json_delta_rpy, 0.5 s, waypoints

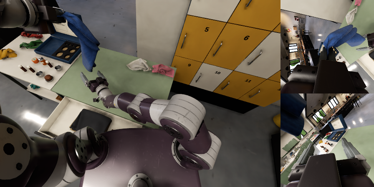R 484 296 471, 80 60 2, 53 -68 -50, 94. L 430 266 834, 83 -7 -56, -55 5 -83, 8. Base. Head 0 60. Camera 8 2 1067, 50 0 -87, 0 -100 0

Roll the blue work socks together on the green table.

{"right": {"position": {"x": -0.2, "y": -0.1, "z": 0.1}}, "left": {"position": {"x": 0.1, "y": 0.0, "z": 0.1}, "rotation": {"roll": 0.1, "pitch": 0.0, "yaw": -0.1}, "grip": 0.05}, "base": {"forward": 0.0, "left": 0.1, "turn_left": 0.0}}
